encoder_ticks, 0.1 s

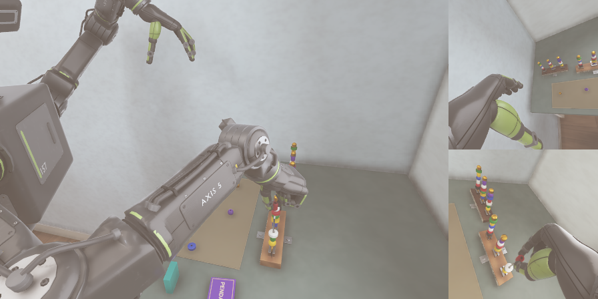R joints 84 50 -74 88 76 -64 32, 595 -224 170, -4 17 -98, 99 17 -1, 2, tips 15 35 125, 16 59 126, 7 44 70, -10 41 62, -21 40 56. L joints 137 39 -89 101 -81 96 -118, 425 141 438, 0 0 -100, -100 0 0, 96, tips 15 12 123, 21 -106 124, 4 -106 125, -13 -107 122, -28 -104 102. Torso joints 370. Base. Camera 393 -632 544, 19 86 -47, 97 -24 -4
3003,2613,1201,3051,2912,1319,2417,2,15,35,125,16,59,126,7,44,70,-10,41,62,-21,40,56,3609,2495,1036,3197,1128,3138,709,96,15,12,123,21,-106,124,4,-106,125,-13,-107,122,-28,-104,102,370,0,0,2048

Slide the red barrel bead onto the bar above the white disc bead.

2995,2620,1201,3059,2904,1332,2420,0,15,39,124,16,55,125,7,44,69,-10,41,62,-21,40,55,3608,2494,1036,3196,1128,3138,709,96,15,12,123,21,-106,124,4,-106,125,-13,-107,122,-28,-104,102,370,0,0,2048
